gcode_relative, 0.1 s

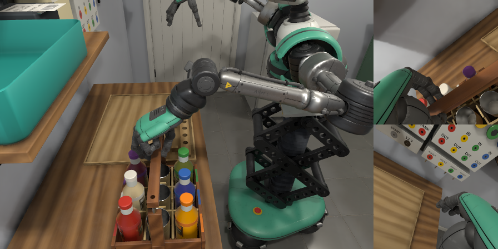R 484 -3 371, 0 0 -100, 100 0 0, 96, tips 15 -12 123, 21 106 124, 4 106 125, -13 107 122, -28 104 102. L 445 595 239, 0 0 -100, -98 -21 0, 17, tips 15 -30 124, 23 -63 125, 6 -63 125, -10 -42 56, -22 -41 51. Base. Camera 299 1026 641, 14 -80 -58, -99 -17 0

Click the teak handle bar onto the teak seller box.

T2 G91 G1 X-0.6 Y-0.2 Z-3.5 A0.0 B0.0 C0.0 S2.5
